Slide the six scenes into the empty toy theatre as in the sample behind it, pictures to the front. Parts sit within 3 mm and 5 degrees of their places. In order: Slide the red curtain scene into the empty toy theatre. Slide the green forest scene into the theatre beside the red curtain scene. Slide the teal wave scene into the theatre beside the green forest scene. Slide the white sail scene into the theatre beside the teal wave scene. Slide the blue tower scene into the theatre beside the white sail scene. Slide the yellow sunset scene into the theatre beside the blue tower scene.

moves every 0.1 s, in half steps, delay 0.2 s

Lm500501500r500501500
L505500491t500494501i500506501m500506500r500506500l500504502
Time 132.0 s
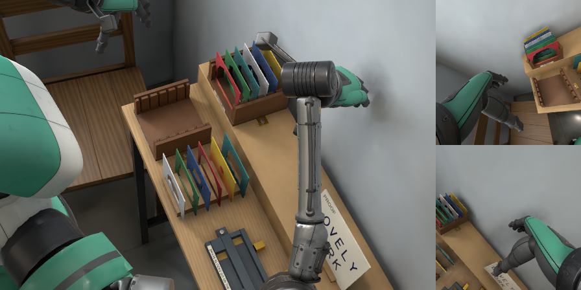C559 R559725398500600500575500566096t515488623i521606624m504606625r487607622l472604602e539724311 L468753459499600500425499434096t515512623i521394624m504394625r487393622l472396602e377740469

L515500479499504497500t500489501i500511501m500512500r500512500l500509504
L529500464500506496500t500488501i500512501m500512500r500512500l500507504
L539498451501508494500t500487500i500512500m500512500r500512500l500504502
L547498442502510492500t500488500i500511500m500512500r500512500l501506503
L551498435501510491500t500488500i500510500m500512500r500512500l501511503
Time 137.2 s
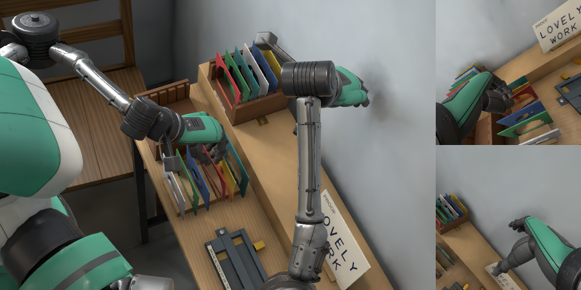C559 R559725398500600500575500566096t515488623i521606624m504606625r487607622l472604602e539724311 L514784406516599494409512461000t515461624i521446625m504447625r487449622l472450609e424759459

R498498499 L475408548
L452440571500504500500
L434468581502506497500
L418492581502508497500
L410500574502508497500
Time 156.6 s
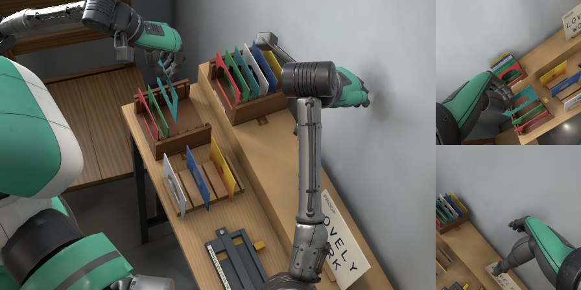C559 R559725398500600500575500566096t515488623i521606624m504606625r487607622l472604602e539724311 L491763443508599491405505469000t515461625i521447626m504448626r488449622l472451609e396763465

L500518500
L501536503503498499500e479508496
L499548502503496499500e473510495
L499544502
L500538500
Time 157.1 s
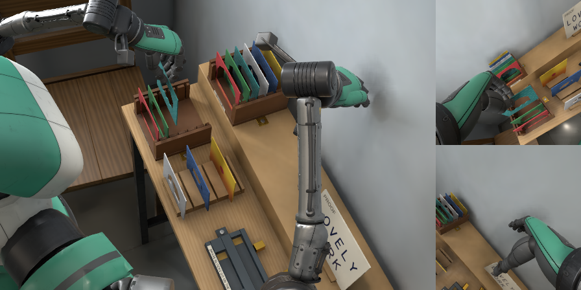C559 R559725398500600500575500566096t515488623i521606624m504606625r487607622l472604602e539724311 L491767443508599491405505469000t515461625i521447626m504448626r488449622l472451609e395764464

L500528500
L500522500
L498520499
L498514499
hold
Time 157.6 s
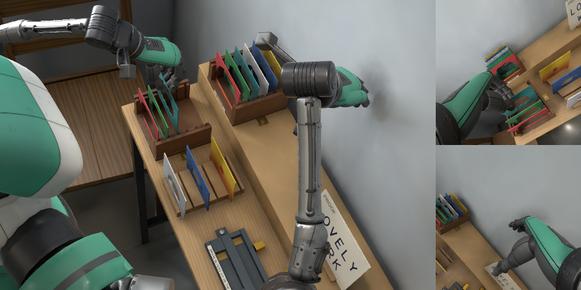C559 R559725398500600500575500566096t515488623i521606624m504606625r487607622l472604602e539724311 L491775443508599492405505468000t515461625i521447626m504448626r488449622l472451609e390766463

hold
L500498500
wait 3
L500514500499500502500t500495499i500503499m501502499r500501499
L502530501498500503500
L502542501497500505500
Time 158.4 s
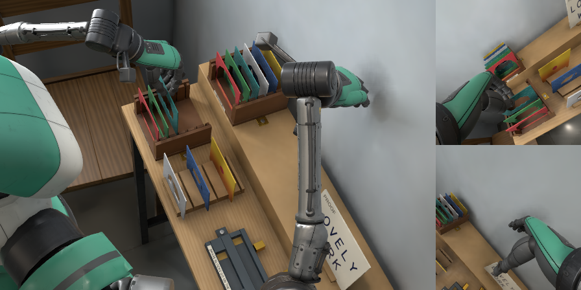C559 R559725398500600500575500566096t515488623i521606624m504606625r487607622l472604602e539724311 L491777443508599492405505468000t515461625i521447626m504448626r488449622l472451609e390766463

L502544501499500506500t500494498i500504499
L500538500499500506500
L500528500t500496499i500503499m500501499r500499500
L500516500499500502500t500499500i500501500r500500501
L500508500t500501500i500499500m500499500r500499500l500499500
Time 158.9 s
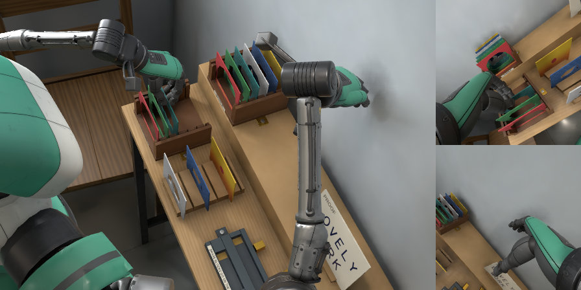C559 R559725398500600500575500566096t515488623i521606624m504606625r487607622l472604602e539724311 L491787443504599490405500468000t515461625i521447626m504448626r488449621l472451609e389769461

L502502501t500501500i500498500l500498500
Lt500502500i500497500m500498501r500498499l500497500
L502500501t500502500i500497500m500497500r500497500l500497500
Lt500503500i500496500m500495500r500494500l499495500
Ll500493500
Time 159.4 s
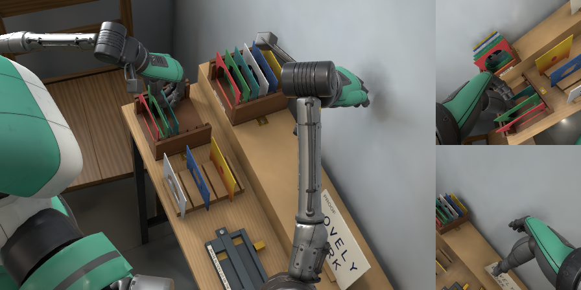C559 R559725398500600500575500566096t515488623i521606624m504606625r487607622l472604602e539724311 L491789443503599490405500468003t515464625i521445626m504446626r488447621l472448609e389770461

Lt500501500l500493500
hold
L502488497t500499499
L502468492
L508458472
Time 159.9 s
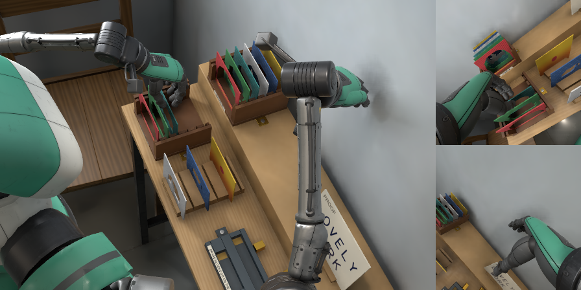C559 R559725398500600500575500566096t515488623i521606624m504606625r487607622l472604602e539724311 L491789443503599490405500468009t515466625i521441626m504442626r488442621l472440609e389770461

L515462441500498500500
L519478415
L516490402500496500500
L508498399500494500500
L504502397498494499500
